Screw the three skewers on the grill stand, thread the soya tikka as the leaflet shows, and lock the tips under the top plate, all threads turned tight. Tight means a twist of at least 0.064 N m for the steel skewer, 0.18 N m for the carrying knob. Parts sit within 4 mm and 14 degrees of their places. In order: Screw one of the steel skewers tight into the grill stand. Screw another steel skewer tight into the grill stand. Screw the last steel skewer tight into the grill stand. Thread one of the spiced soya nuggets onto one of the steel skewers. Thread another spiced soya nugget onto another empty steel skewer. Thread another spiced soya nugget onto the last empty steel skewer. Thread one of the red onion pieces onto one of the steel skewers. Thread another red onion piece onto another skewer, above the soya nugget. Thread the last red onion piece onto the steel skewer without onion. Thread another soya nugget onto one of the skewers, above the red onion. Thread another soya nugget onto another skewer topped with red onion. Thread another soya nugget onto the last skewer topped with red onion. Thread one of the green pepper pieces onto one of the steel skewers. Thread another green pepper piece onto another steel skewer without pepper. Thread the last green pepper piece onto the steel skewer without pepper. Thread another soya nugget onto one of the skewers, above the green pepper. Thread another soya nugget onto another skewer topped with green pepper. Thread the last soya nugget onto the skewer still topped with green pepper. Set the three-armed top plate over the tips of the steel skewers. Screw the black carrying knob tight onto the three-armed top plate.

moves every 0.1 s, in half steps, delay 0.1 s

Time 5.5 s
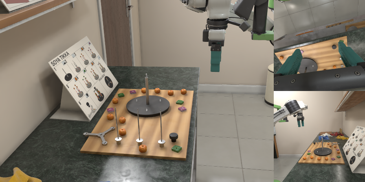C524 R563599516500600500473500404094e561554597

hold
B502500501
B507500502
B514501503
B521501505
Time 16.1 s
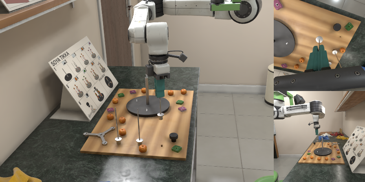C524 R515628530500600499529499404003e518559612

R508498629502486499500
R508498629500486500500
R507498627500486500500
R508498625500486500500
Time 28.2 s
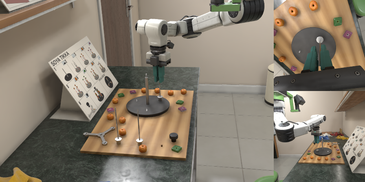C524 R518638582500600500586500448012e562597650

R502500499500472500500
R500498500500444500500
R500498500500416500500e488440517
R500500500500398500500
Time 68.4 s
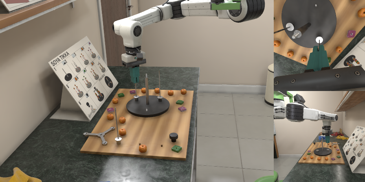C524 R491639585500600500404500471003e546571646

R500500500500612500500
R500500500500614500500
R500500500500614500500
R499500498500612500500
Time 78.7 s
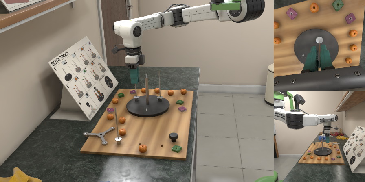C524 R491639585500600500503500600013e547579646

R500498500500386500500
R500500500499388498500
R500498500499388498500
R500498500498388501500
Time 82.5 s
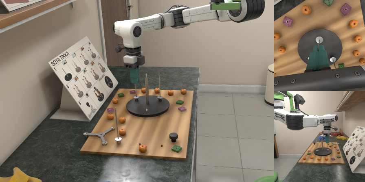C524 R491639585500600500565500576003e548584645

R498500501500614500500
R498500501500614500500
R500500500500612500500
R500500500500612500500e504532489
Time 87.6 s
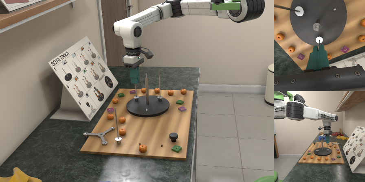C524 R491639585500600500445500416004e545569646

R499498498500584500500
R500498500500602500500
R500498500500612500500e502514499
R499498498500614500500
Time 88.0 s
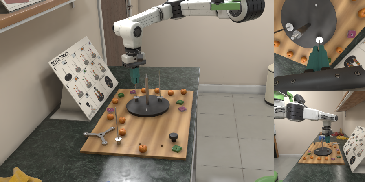C524 R491639585500600500404500471004e546572646

R499498498500612500500
R499498498500612500500
R499498498500614500500e504520500
R499498498500614500500
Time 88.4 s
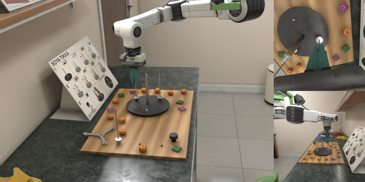C524 R491639585500600500414500550004e546575646

R499498498500612500500
R499498498500612500500
R499498498500614500500
R499498498500614500500e506524499
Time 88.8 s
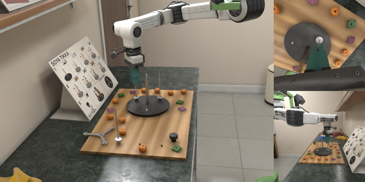C524 R491639585500600500478500598004e547578646

R499498498500612500500
R499498498500612500500
R499498498500612500500
R499498498500612500500
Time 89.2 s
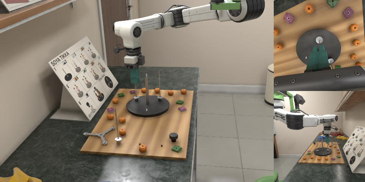C524 R491639585500600500556500583004e548583645

R499498498500614500500e504528494
R499498498500614500500
R499498498500612500500
R499498498500612500500
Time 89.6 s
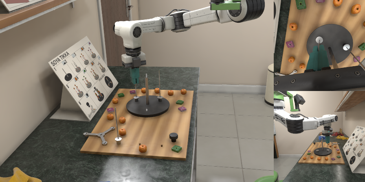C524 R491640585500600500599500515004e549588644

R500498500500612500500
R499498498500610500500e504532489
R499498498500590500500
R499498498500566500510
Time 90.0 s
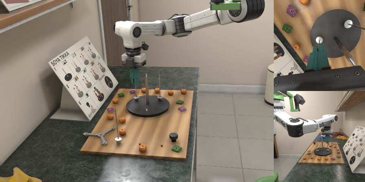C524 R491640585500600500586500448004e549592643

R500498500500536500509e501516493
hold
hold
R500500500500498500526
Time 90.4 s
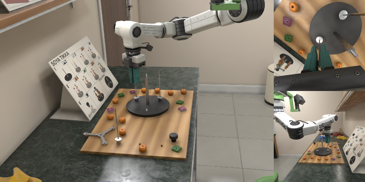C524 R491639585500600500572500430013e550596641

R500500500500488500500
R500500500500474500500
R502500499500448500500
R502500499500424500500
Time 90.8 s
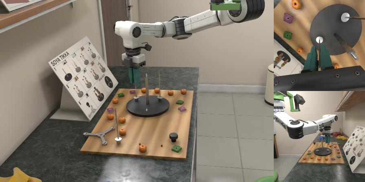C524 R491639585500600500584500446021e549594642

R500498500500402500500
R500498500500390500500
R500500500500382500500
R500500500500380500500
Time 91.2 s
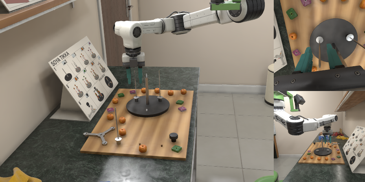C524 R491639585500600500598500520038e548588644

R500498500500380500500e499478507
R500498500500380500500
R500500500500380500500
R500500500500380500500
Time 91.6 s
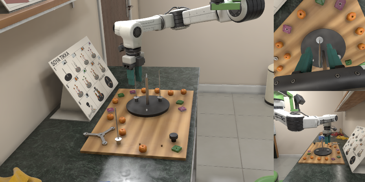C524 R491639585500600500547500588038e548583645

R502498499499380498500
R500498500500382500500
R500498500498382501500e499486503
R500500500500380500500
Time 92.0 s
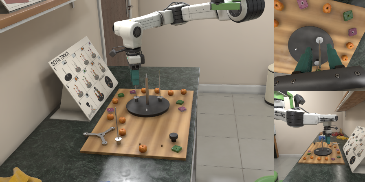C524 R491639585500600500463500593038e547578646

R500500500500380500500
R500498500500380500500
R501500502498382501500e502488504
R500500500494384501500
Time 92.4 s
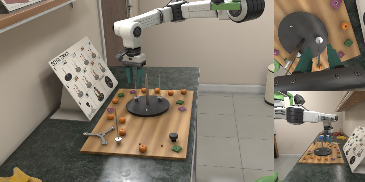C524 R491639585500600500405500532038e546574646

R500500500479394499500
R500502500467404496500
R501504502458416491500e519548502
R501506502457426485500
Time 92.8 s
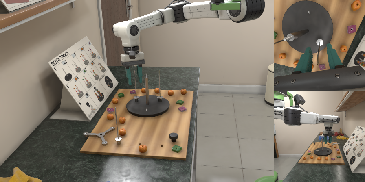C524 R491640585509598481407501462038e550579648

R500520500466444485500
R499538498479464488500
R502562499490482494500
R502580499
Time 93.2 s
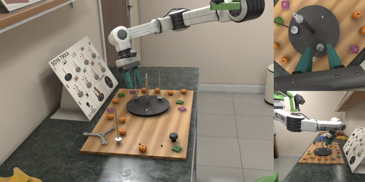C524 R491648585525592469422500437038e548587644

R500572500500498500500
R501552502502500499462
R500526500
hold
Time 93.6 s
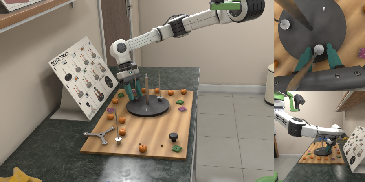C524 R491659585526592469423500436038e548593641

hold
hold
hold
hold
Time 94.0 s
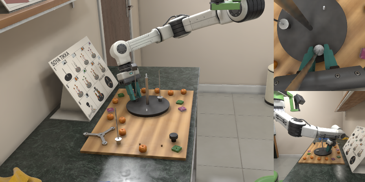C524 R491660585526592469423500436025e548593641

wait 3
R500498500500514500500
R500498500500528500500
R500498500498536501500
R500498500500536500500
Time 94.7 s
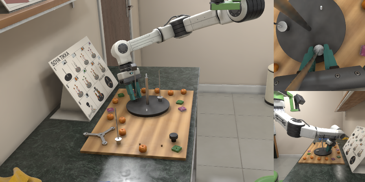C524 R491660585522592466415500447025e552594643

R500498500500536500500
R500498500500536500500
R500498500500536500500
R500498500500534500500
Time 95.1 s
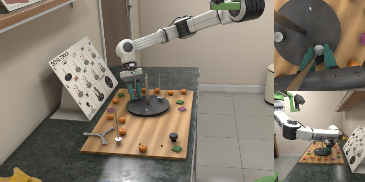C524 R491660586512592462404500471025e557596646

R500498500500522500500
hold
hold
R500498500500516500500
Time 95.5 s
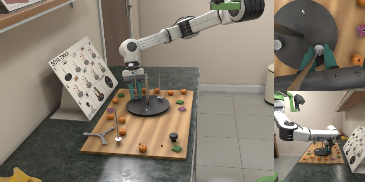C524 R491659585507592461402500483025e559596647

R500498500500532500500
R500500500498538501500
R500500500498534501500e528514507
R500498500500522500500
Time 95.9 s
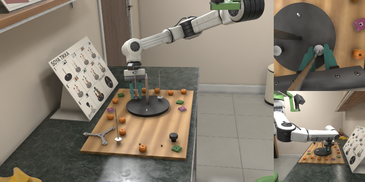C524 R491659586499591460400500503025e564598649

hold
hold
R500498500500502500514
hold
hold
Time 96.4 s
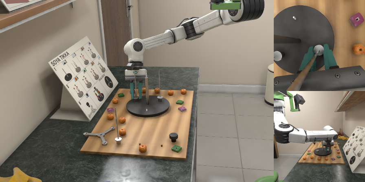C524 R491659585496592460400500509024e565598649

hold
hold
R500500500
R500498500
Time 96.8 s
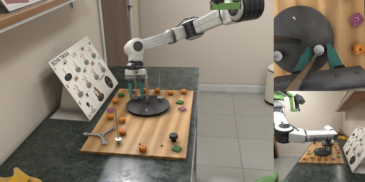C524 R491659586496592460400500510039e565598649

R500482500
R500460500
R501424497500498500500
R499394489502494499500
